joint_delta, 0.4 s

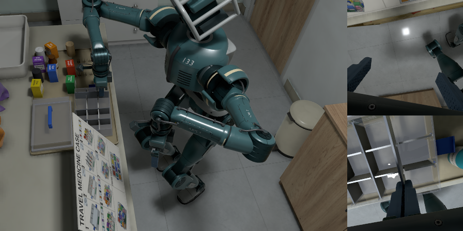R joints 95 51 -97 124 -92 86 -82, 377 -181 886, 4 -2 -100, -42 -91 0, 2. L joints 124 62 -106 116 111 -97 7, 381 268 1022, 0 0 -100, -72 -69 0, 110. Torso joints 325. Base. Camera 783 780 2008, -42 -48 -77, -82 57 9

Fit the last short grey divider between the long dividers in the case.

R472499493471503481472498
